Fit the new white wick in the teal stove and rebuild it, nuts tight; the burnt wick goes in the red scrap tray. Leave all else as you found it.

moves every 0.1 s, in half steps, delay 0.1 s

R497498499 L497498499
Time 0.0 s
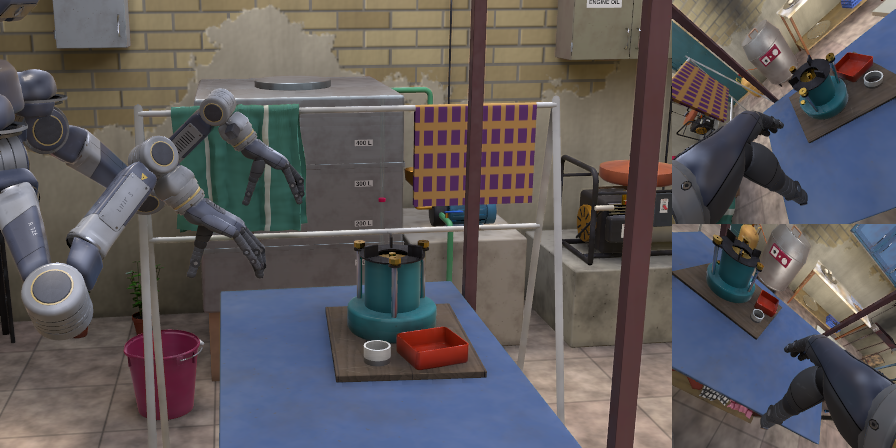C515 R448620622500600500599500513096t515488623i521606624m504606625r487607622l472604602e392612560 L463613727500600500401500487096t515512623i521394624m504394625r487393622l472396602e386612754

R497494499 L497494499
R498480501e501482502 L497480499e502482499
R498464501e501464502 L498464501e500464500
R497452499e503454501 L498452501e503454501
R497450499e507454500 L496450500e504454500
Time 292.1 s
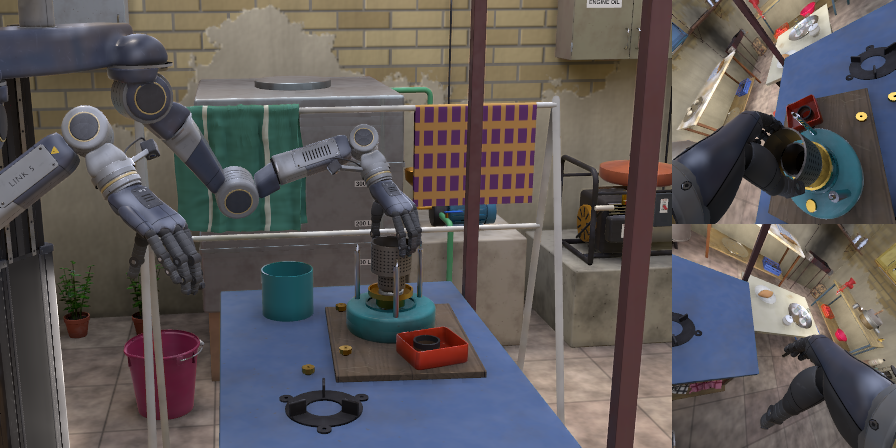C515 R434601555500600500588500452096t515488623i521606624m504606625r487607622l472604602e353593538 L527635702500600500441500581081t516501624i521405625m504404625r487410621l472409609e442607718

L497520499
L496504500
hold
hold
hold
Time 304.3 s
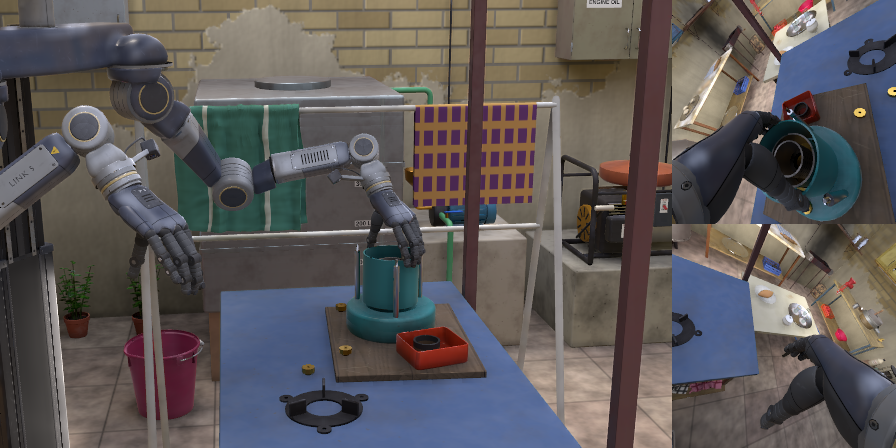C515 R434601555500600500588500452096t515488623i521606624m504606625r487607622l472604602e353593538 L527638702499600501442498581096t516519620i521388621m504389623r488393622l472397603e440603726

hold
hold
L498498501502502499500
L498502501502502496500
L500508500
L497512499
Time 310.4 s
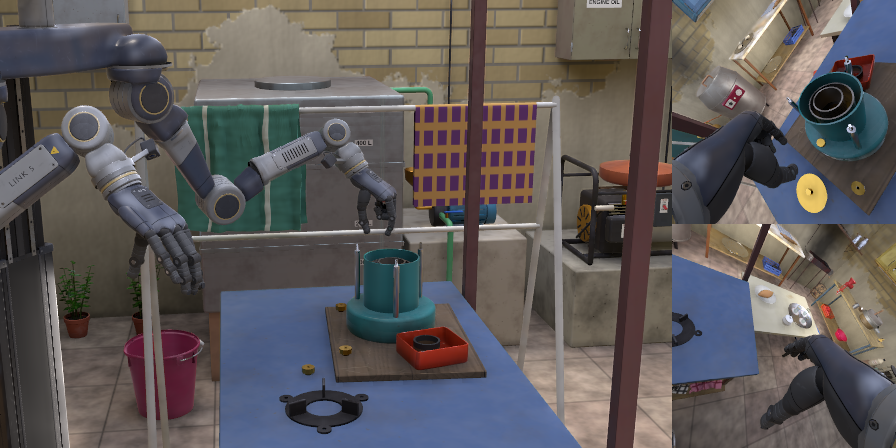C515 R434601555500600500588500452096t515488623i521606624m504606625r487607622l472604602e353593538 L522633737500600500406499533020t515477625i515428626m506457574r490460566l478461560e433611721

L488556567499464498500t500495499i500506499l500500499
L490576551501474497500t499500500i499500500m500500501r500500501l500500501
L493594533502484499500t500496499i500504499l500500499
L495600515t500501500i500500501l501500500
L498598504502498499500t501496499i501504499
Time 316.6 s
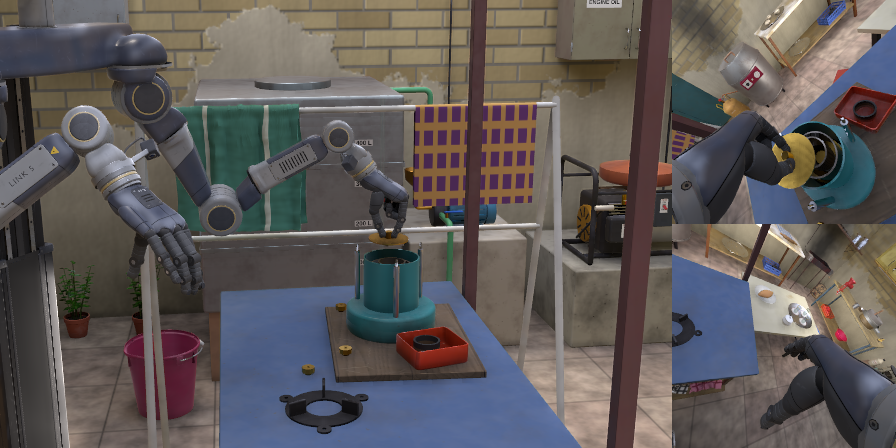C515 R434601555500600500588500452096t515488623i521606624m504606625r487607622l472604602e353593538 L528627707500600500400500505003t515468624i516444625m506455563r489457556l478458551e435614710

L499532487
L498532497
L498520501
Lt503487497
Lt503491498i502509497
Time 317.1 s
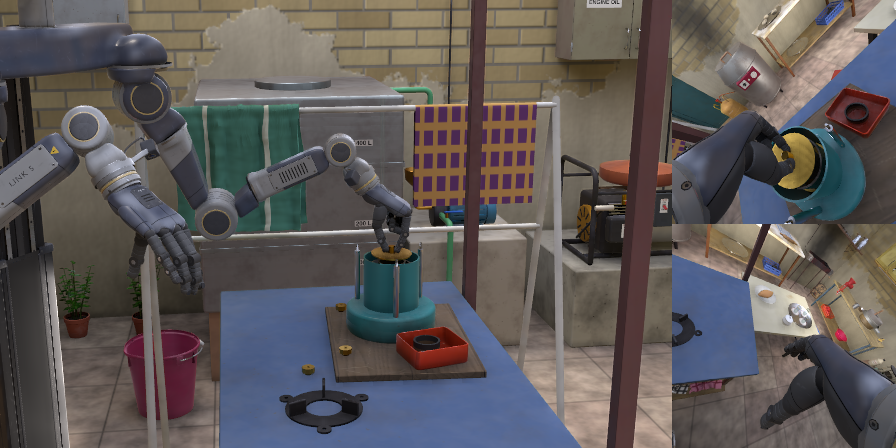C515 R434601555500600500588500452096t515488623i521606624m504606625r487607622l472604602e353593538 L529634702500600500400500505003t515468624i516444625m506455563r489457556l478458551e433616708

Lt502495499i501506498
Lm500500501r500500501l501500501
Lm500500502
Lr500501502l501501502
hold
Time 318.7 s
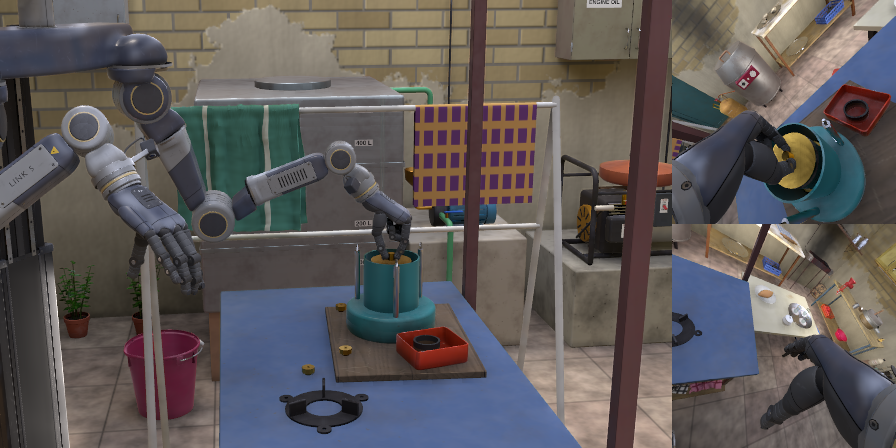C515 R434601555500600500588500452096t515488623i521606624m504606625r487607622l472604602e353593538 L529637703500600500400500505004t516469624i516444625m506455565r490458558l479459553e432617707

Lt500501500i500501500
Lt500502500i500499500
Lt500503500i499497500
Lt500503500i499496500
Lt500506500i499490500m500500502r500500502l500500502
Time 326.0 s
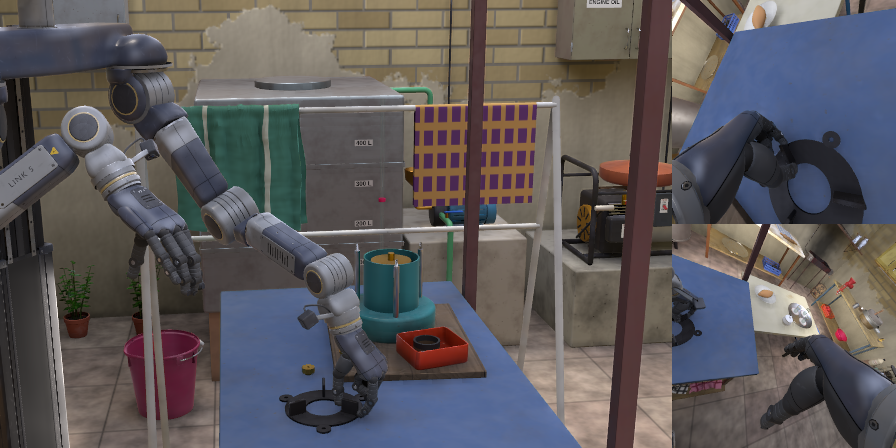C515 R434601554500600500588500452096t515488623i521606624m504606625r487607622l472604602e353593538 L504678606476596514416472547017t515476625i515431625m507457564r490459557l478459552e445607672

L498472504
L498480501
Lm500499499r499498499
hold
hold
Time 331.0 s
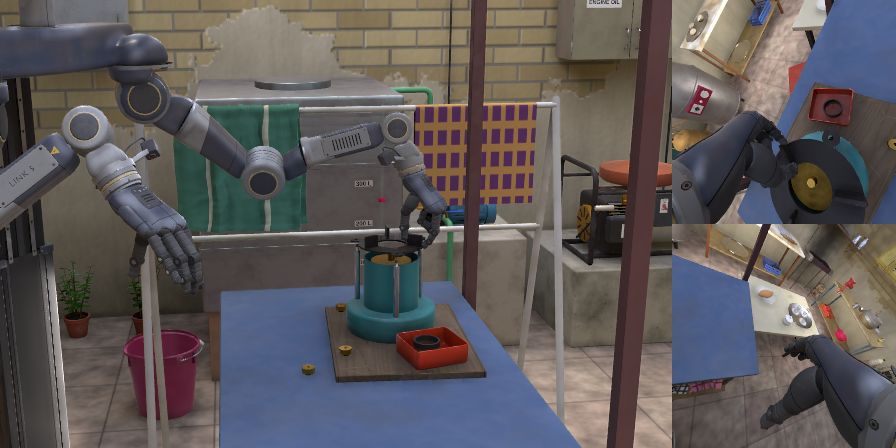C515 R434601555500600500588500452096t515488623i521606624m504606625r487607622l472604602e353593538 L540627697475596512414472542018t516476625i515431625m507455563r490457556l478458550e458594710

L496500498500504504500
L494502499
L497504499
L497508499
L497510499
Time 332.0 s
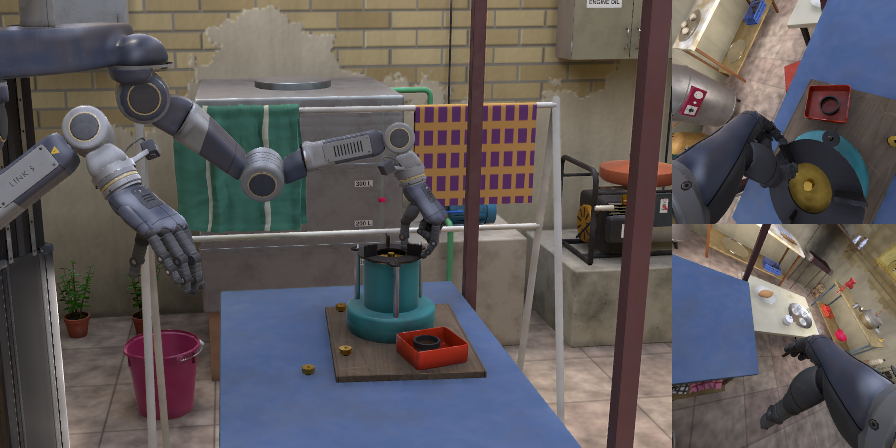C515 R434601555500600500588500452096t515488623i521606624m504606625r487607622l472604602e353593538 L540633697474596513415471544018t516476625i515431625m507455563r490457556l478458550e458595710

hold
L496496500498500494500
L494500502494500487500t500487497i501512498
Lt500495499i500504499
L496498500499500498500t500501500i500499500
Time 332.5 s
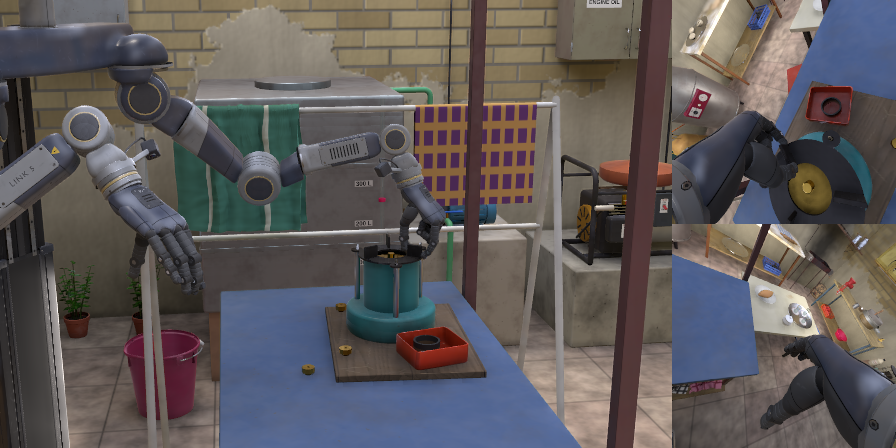C515 R434601555500600500588500452096t515488623i521606624m504606625r487607622l472604602e353593538 L540633697479597511414476544017t516476624i515431625m507455563r490457556l478458550e455597710

L497500499t500503500i500498500
Lt500504500i500497500
Lt500504500i500496500
Lt500505500i500495500m500501505r500502504l501502504
Li500497500m500501506r500501504l500501503
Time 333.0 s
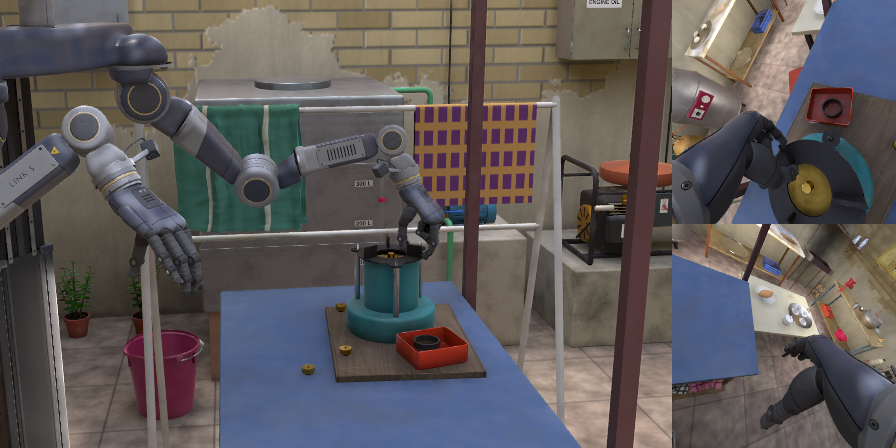C515 R434601555500600500588500452096t515488623i521606624m504606625r487607622l472604602e353593538 L540634697479597510413477544023t516480625i515427625m507455563r490457556l478458550e455598710

Lm500500506r500502507l501502506
Lm500500506r500501504l500501503
L497494499m500500505r500500503l500500502
L497474499t499500500m500501504r500500502l500500502
L497452499r500500502
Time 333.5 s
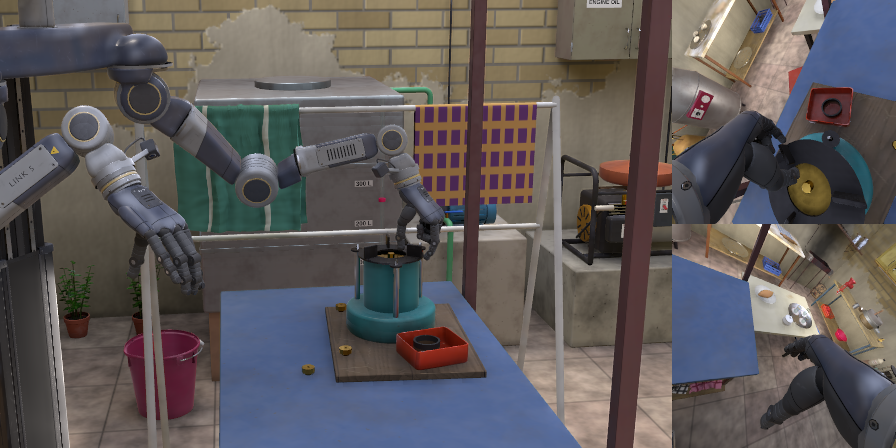C515 R434601555500600500588500452096t515488623i521606624m504606625r487607622l472604602e353593538 L540633697479597510413477544028t515483625i515424625m507456572r490459563l478460556e455598710

L498446501r500500502
L498454501r500500502l501500501
L497474499l501500501
L497490499r500501501
Ll500500501
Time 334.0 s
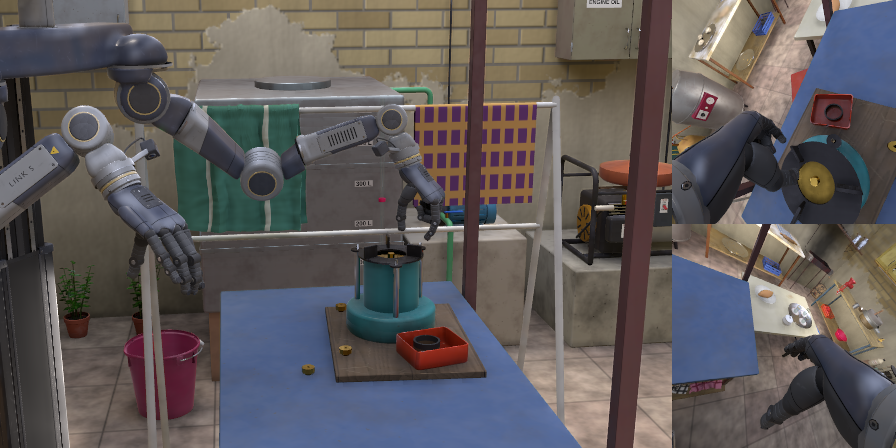C515 R434601555500600500588500452096t515488623i521606624m504606625r487607622l472604602e353593538 L540622697480597510413477544028t515483625i515424625m507457574r490459566l479461559e458594711

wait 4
L498500501
hold
hold
L497498499
hold
Li500498500m499500501
Lt500506501i502491502m499499512
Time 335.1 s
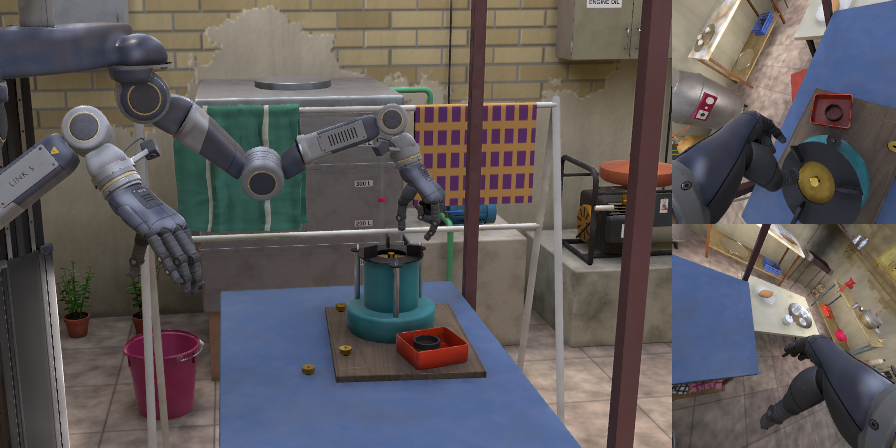C515 R434601555500600500588500452096t515488623i521606624m504606625r487607622l472604602e353593538 L540623697479597510413477544028t515483625i515424625m507457574r490460566l478461559e458594711

Lt500517501i504480501m498485535
Lt500525499i506479500m499463547
Lt501522497i506483498m501443537
Li505489498m502457518
Lm501472502
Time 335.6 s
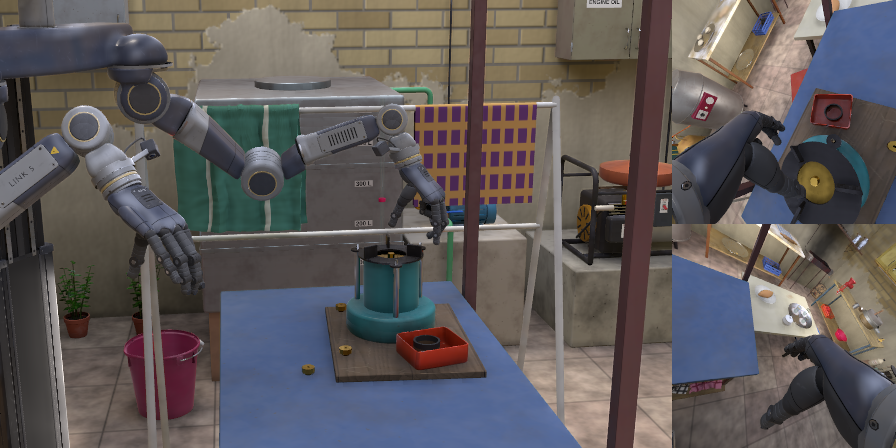C515 R434601555500600500588500452096t515488623i521606624m504606625r487607622l472604602e353593538 L540623697479597510413477544088t515508624i522399626m505412626r490460566l478461559e458594711

Lm500488499
Lt500501500
L497492499
L492474495
L483468487499498498500t500487502i500506501m500506500e497500507
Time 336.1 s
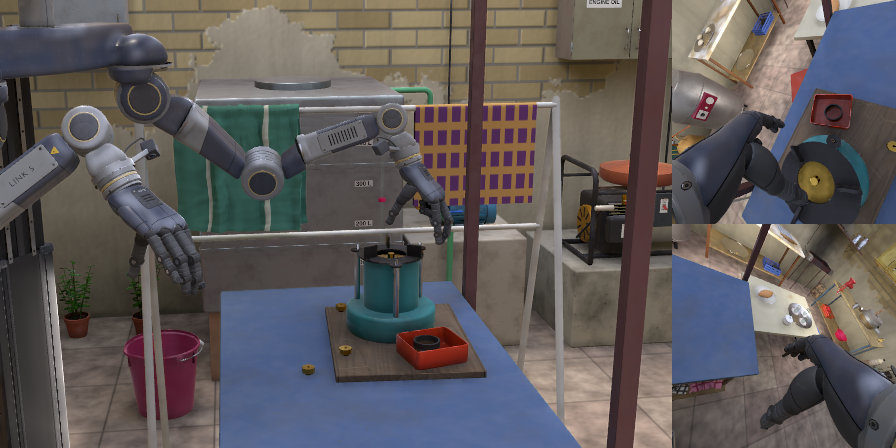C515 R434601555500600500588500452096t515488623i521606624m504606625r487607622l472604602e353593538 L540621697479597510413477544096t515512623i524395624m506394626r490460566l478461559e458594711

L466484476500494496500t500482502i500511501m500512500
L450506465498490494500i500513501m500511500
L434522452497486492500t500489500i500511500m500511500
L424534444497484492500t500489500i500511500m500512500
L422536440497484492500t500487500i500510500m500512500
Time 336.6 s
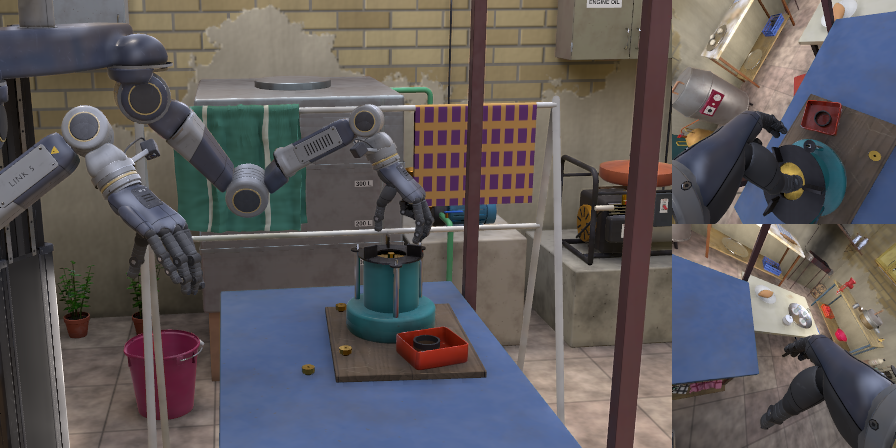C515 R434601555500600500588500452096t515488623i521606624m504606625r487607622l472604602e353593538 L528622687484598507409483537068t515493625i523410626m506408626r490460566l478461559e450603710

L423536442497484492500t500489500i500511500m500512500
L423536442497486492500t500497500i500511500m500512500
L423538442498486494500t500498500i500505500m500505500
L423538442498484494500t500502500
L424538444497484492500t500495499i500502499m500502499r500500499
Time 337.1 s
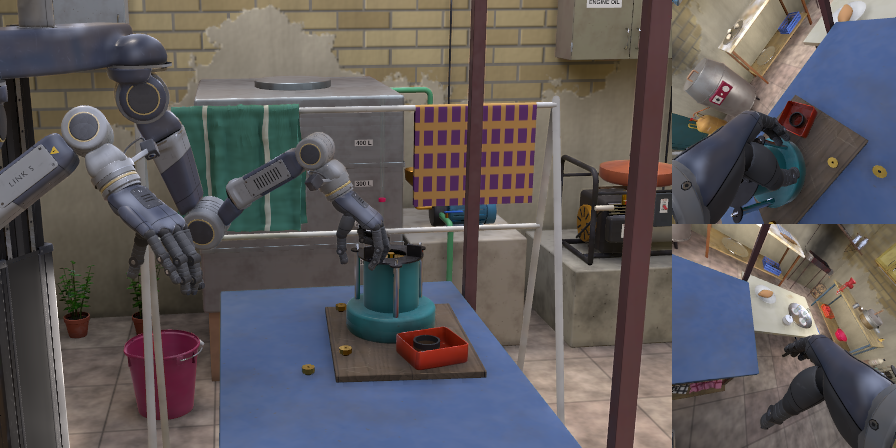C515 R434601555500600500588500452096t515488623i521606624m504606625r487607622l472604602e353593538 L507632670491600503403491523043t515482625i523425626m506424626r490460566l478461559e429619702

L423538442497486492500t500499500i500502500m500502500r501500500
L427544444497486492500t500496499i500503499m500503499
L433554450497486492500t499500500i500501500m500501500
L443568458498488494500r499500500
L457584470498492497500t500501500r499500500
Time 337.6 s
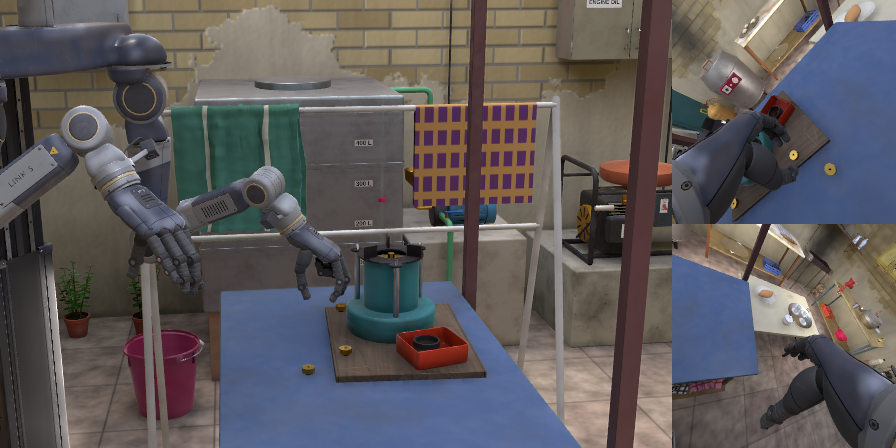C515 R434601555500600500588500452096t515488623i521606624m504606625r487607622l472604602e353593538 L488645655499600500400499509037t515479624i523427625m506427625r491460566l478461559e404625695

L474594481499496498500
L487594491
L494584499
L497564502
L499540503
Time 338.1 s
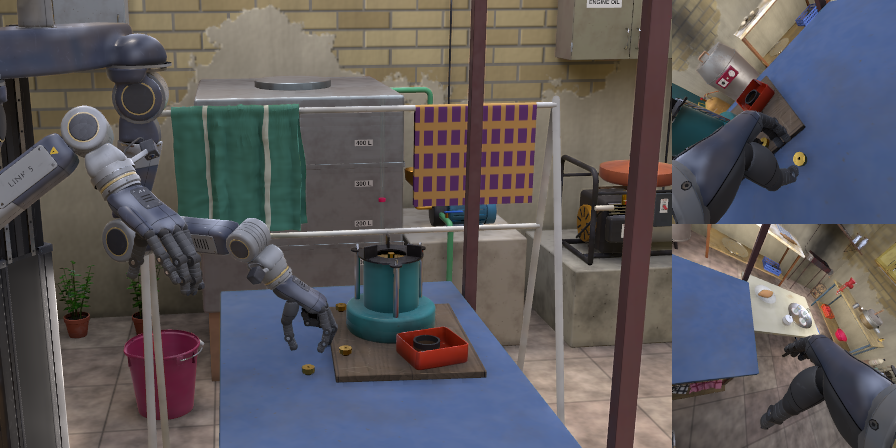C515 R434601555500600500588500452096t515488623i521606624m504606625r487607622l472604602e353593538 L483670651499600500400499506038t515480624i523427625m506426625r490460566l478461560e390625693

L499516503
hold
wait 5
L499500503
L502500503
L501500502500498500500
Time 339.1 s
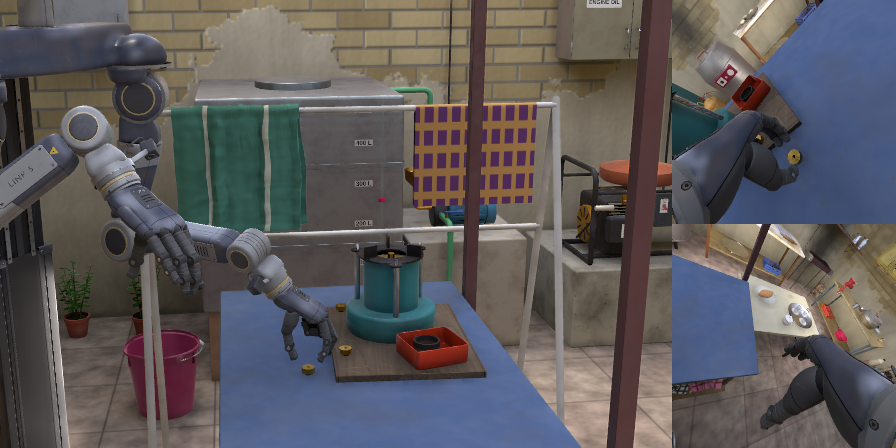C515 R434601555500600500588500452096t515488623i521606624m504606625r487607622l472604602e353593538 L483673651500600500400500506038t515480624i523427625m506426625r490460566l478461560e389625693

L499498503
hold
L498500501
L497512499
L497524499t500498500i500502500m500502500
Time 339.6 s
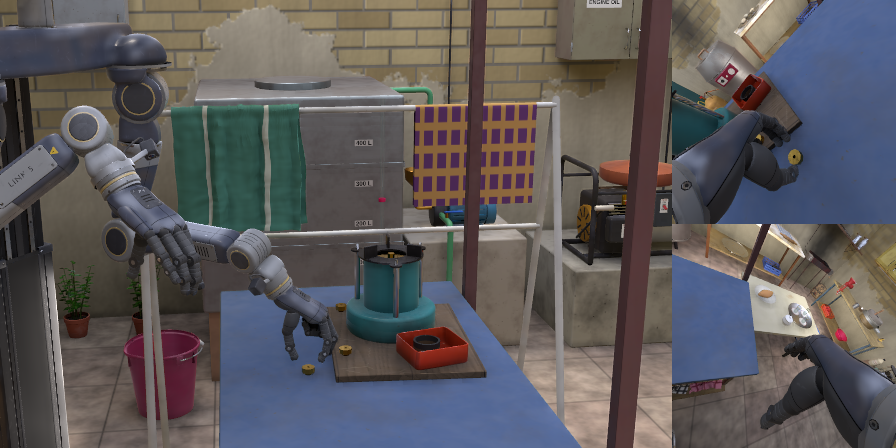C515 R434601555500600500588500452096t515488623i521606624m504606625r487607622l472604602e353593538 L484674651500600500400500505038t515480624i523427625m506426625r490460566l478461560e390625693

L497528499t500497500i500501500m500501500
L498526501t500499500
L499516503t500498500i500501500m500501500
Lt500499500
Lt500497500
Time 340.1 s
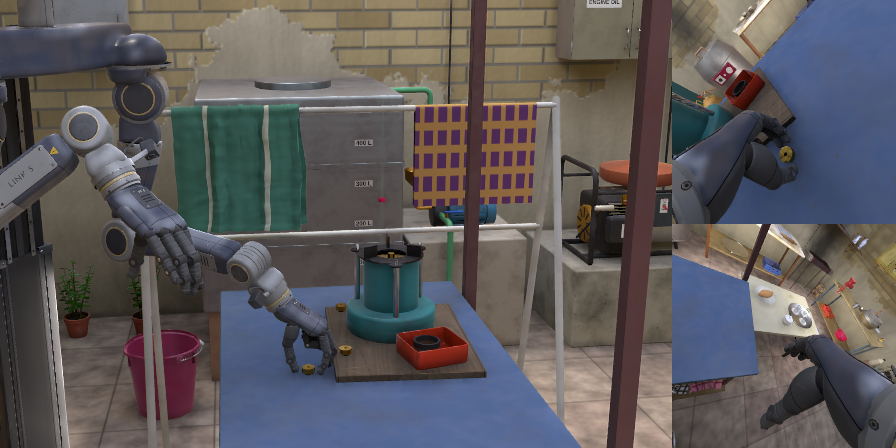C515 R434601555500600500588500452096t515488623i521606624m504606625r487607622l472604602e353593538 L483680651500600500400500505034t515478624i523428625m506428625r490460566l478461560e390625693

L498500501t500499500i500501500
Lt500496500i500504500m501504500
hold
Lt500496500i500504500m500504500
Lt500497500i500504500m500504500
Lt499497500i500504500m500504500
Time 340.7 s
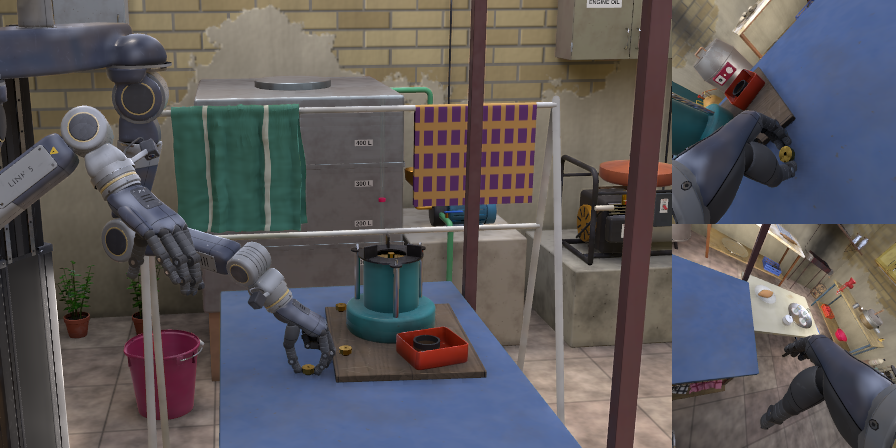C515 R434601555500600500588500452096t515488623i521606624m504606625r487607622l472604602e353593538 L483680651500600500400500505025t516473624i523433625m506433625r490460566l478461560e390625693

Lt499501500i500504500m500504500
Li500504500m499500500
Li500505500m500499500
Li500505500
Lt501496500i500501500m500502500
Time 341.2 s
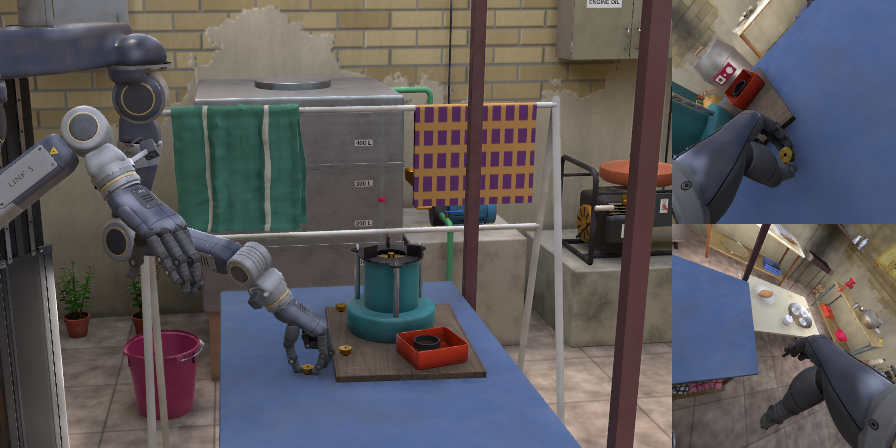C515 R434601555500600500588500452096t515488623i521606624m504606625r487607622l472604602e353593538 L483680651500600500400500505022t514474624i524439626m506435625r490460566l478461560e390625693

Lt501492499i500500499m500504499r500499498l501500498
Lr500500497
Lt501493498i499504499m500504499l501500497
Lt500493498i499505499m500505499r500500497
Lt500492498i499506499r500500497l500500498
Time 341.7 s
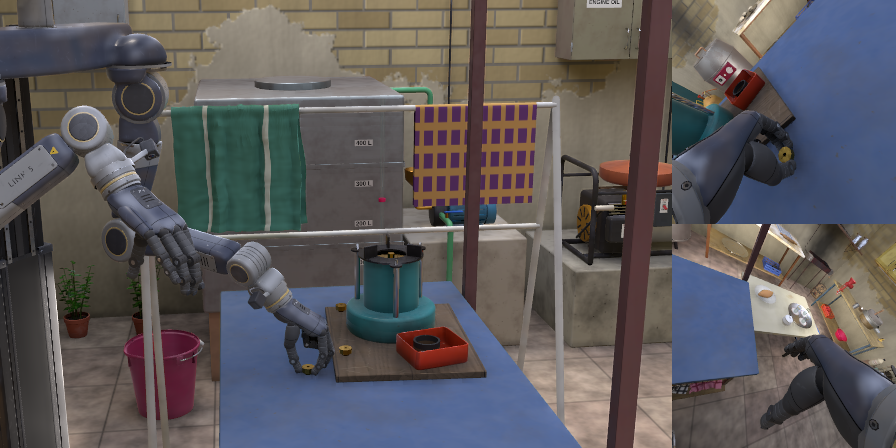C515 R434601555500600500588500452096t515488623i521606624m504606625r487607622l472604602e353593538 L483680651500600500400500505018t515471624i524439625m506436625r490460563l479460557e390625693

Lm500505498r500500497l500500498
Lt501491498r500500497l500499498
L499490503t501490498l501499498
L499478503r500499497l501499498
L498474501l500499498
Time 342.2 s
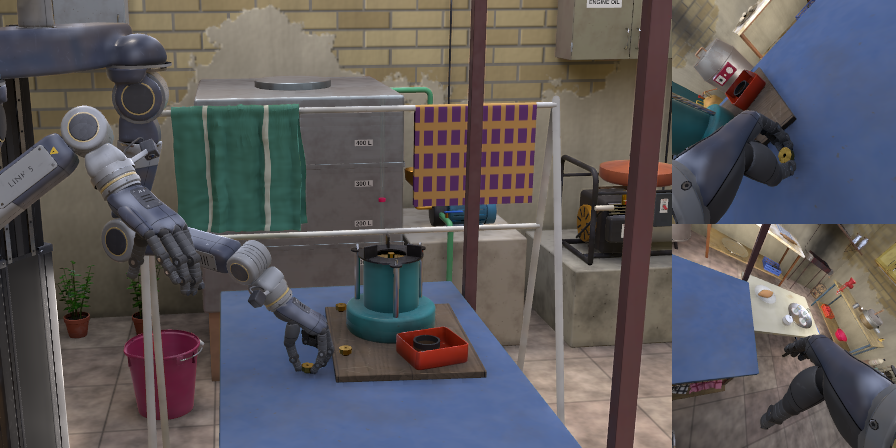C515 R434601555500600500588500452096t515488623i521606624m504606625r487607622l472604602e353593538 L483678651500600500400500505017t515471624i524441625m507437625r490460559l479459554e390625693

L498474501l500500498
L498484501t501489497m499505498r500499499l500499498
L498494501r500499499
Lm500506498l500499499
Li499505498r499499499
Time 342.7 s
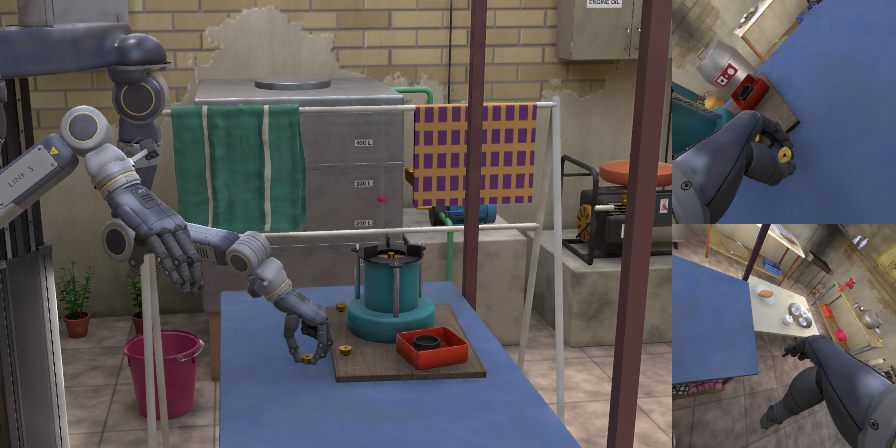C515 R434601555500600500588500452096t515488623i521606624m504606625r487607622l472604602e353593538 L483674651500600500400500505017t515471624i524440625m506437625r490459557l478458551e390625693

L501496502t501489497
L503478505t501488497r500498499
L507456507499498498500
L526438519500490500500
L546428532500480500500m499507497
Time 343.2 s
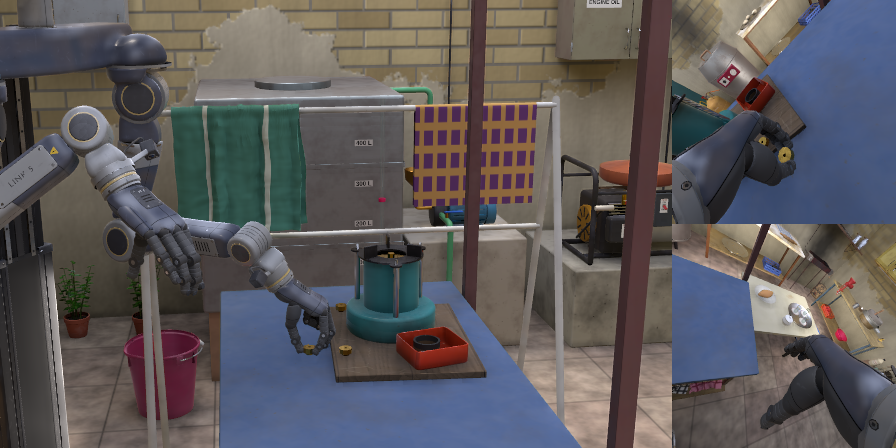C515 R434601555500600500588500452096t515488623i521606624m504606625r487607622l472604602e353593538 L485668652500600500400500504017t515471624i523441625m507437625r490457556l478458551e390625693

L560426543500476500500
L565428547500474500500
L568428547500472500500e592492515
L565430547500474500500
L566430548500474500500
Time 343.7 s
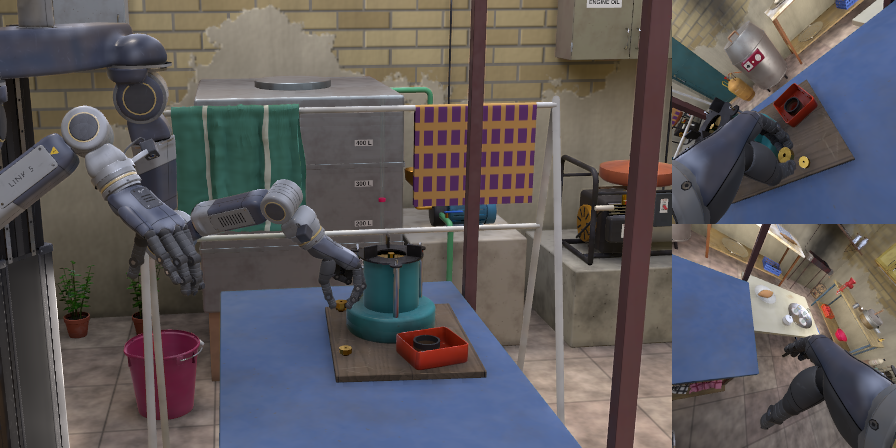C515 R434601555500600500588500452096t515488623i521606624m504606625r487607622l472604602e353593538 L502648663500600500402500480017t515471624i523441625m506437625r490457556l478458551e410625696

L567430545500474500500
L567430545500472500500
L565430547500472500500
L561432544500476500500
L557438542502478499500
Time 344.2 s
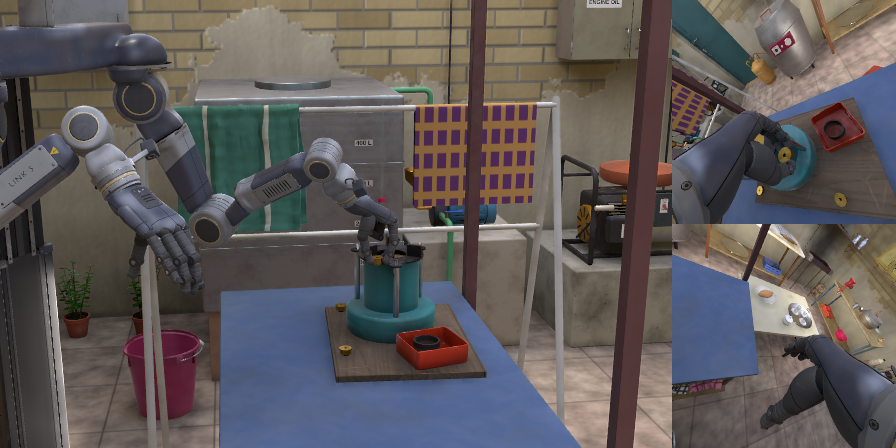C515 R434601555500600500588500452096t515488623i521606624m504606625r487607622l472604602e353593538 L521629676500600500411500455017t515471624i523441625m506437625r490457556l478458551e434617698

L544462532502482499500
L527490521499488498500
L512516511499494498500
L503532505e493504507
L498526501
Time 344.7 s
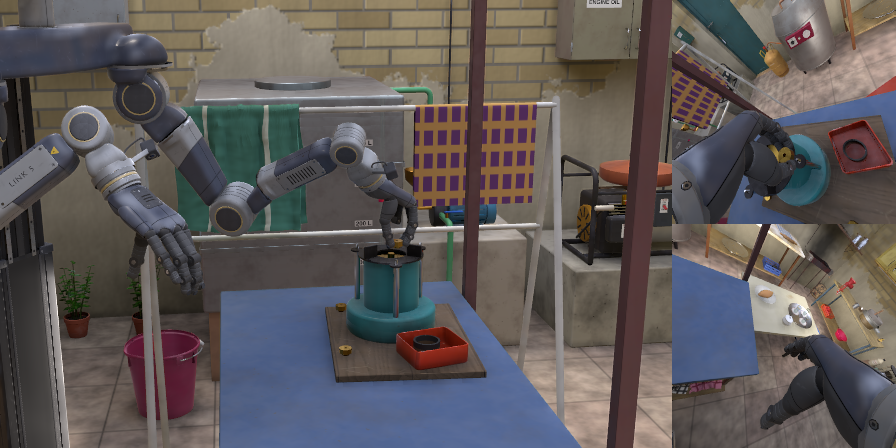C515 R434601555500600500588500452096t515488623i521606624m504606625r487607622l472604602e353593538 L530625682500600500417500445017t515471624i523441625m506437625r490457556l478458551e445610698

hold
hold
hold
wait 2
L498508501
L498516501
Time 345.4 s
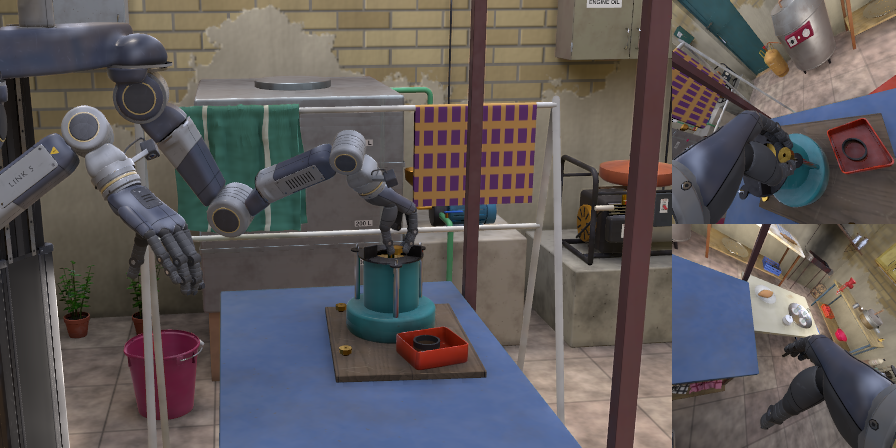C515 R434601555500600500588500452096t515488623i521606624m504606625r487607622l472604602e353593538 L530628682500600500416500445017t515471624i523441625m506437625r490457556l478458551e443611699

L497516502
L497512502
L498512501
L498512501
L498510501
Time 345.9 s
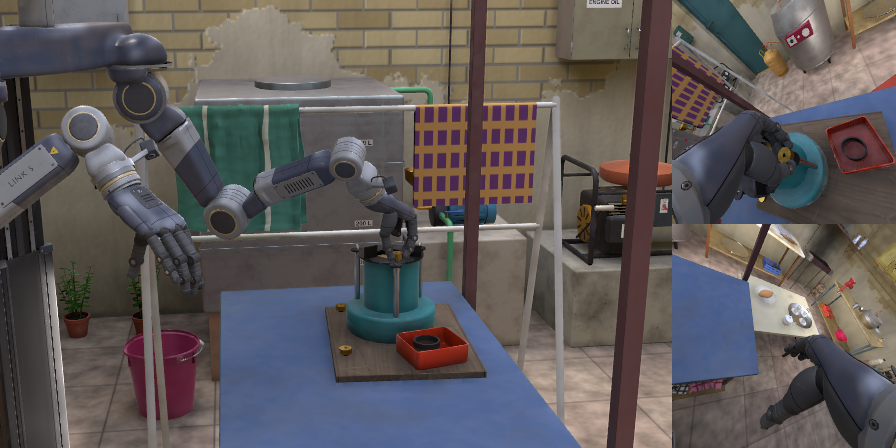C515 R434601555500600500588500452096t515488623i521606624m504606625r487607622l472604602e353593538 L530631682501600500416500445017t515471624i523441625m506437625r490457556l478458551e442612699

hold
hold
L498500501501542502500
L497500499501586502500
L496500500500602500500m500505499
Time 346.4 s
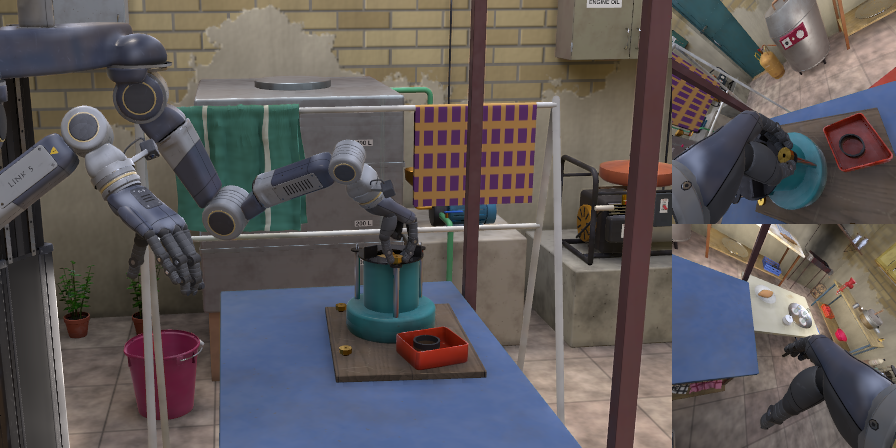C515 R434601555500600500588500452096t515488623i521606624m504606625r487607622l472604602e353593538 L530633682500600500410500456017t515471624i523441625m506438625r490457556l478458551e440613700

L496500500499604498500
L497500499497604499500
L498500501498604501500e525474543
L498500501500604500500
L498500501499604498500
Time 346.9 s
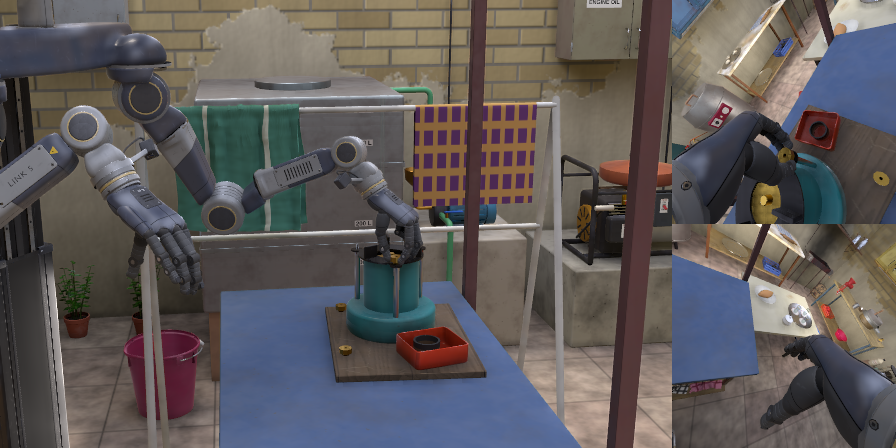C515 R434601555500600500588500452096t515488623i521606624m504606625r487607622l472604602e353593538 L529633682499600500413499549017t515471624i523441625m506438625r490457556l478458551e439612710

L497500502497604499500
L498500501498604501500t499488497i500503499m500504498
L498500501498602501500
L497500499498596501500t499490497
L497500499499562498500t500496499i499501500m500502500
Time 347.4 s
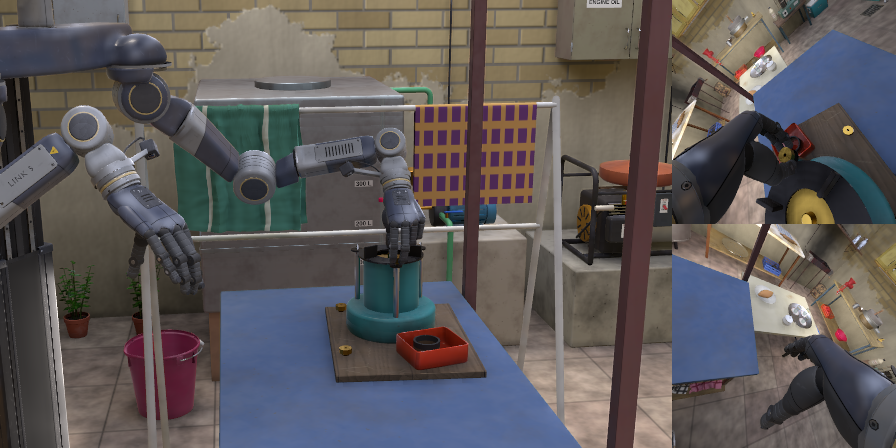C515 R434601555500600500588500452096t515488623i521606624m504606625r487607622l472604602e353593538 L528633682500600500492500600017t516471624i524440625m506438625r490457556l478458551e456595714

Lt500501500i499500500m500500501
L499500498500504500500t500502500i500498500m500498500
L499500498501496502500t499503500i500497500m500497500
L499500498501464502500t499504500i500496500m500495500
L498500501500426500500t499505500i500492500m500494500r500501502l500501501
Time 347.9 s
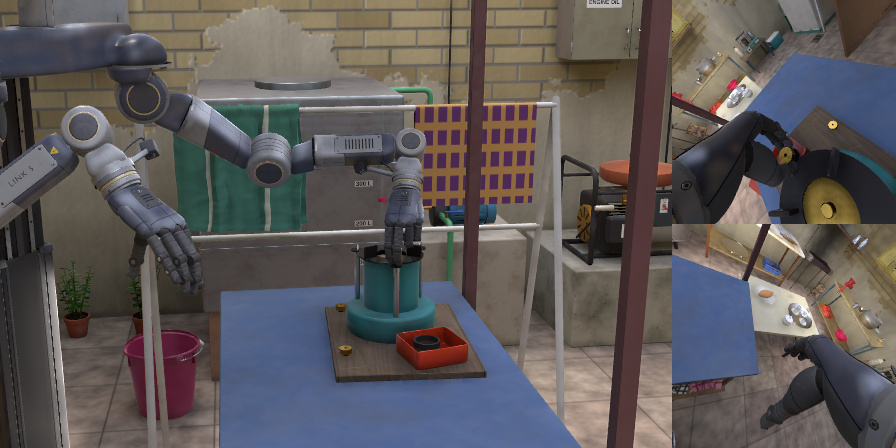C515 R434601555500600500588500452096t515488623i521606624m504606625r487607622l472604602e353593538 L529633682500600500518500598022t516474625i524438625m506436625r490457556l478458551e462588712

L497500502499406498500t499503500r500502506l501502505
L497498502499398498500t499500500r500502504l500502504e424574508
L497498499500394500500r500502507l501502506
L498498497500392500500
L500498496500392500500t500499500r500501505l501501504
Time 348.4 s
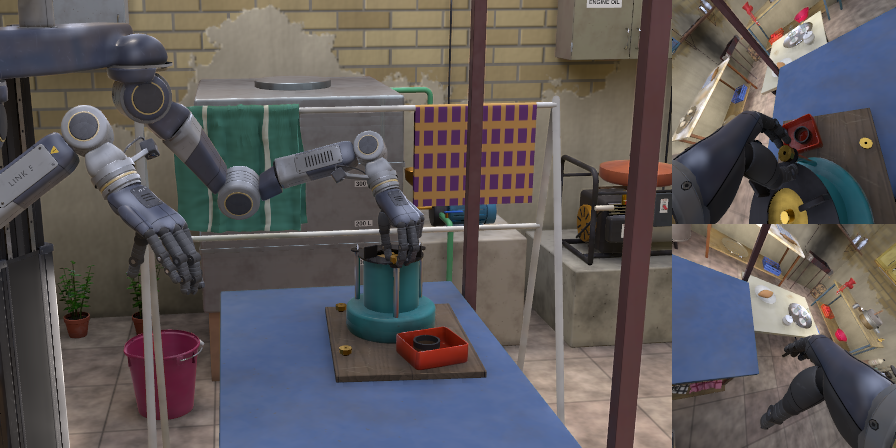C515 R434601555500600500588500452096t515488623i521606624m504606625r487607622l472604602e353593538 L529633683500600500437500578032t515477625i524431625m506430625r490459561l478460555e443607714

L500498496500392500500l500500502
L499498498500392500500
L500498500500392500500
L500498500502392499500
L500498500503392501500e545478460
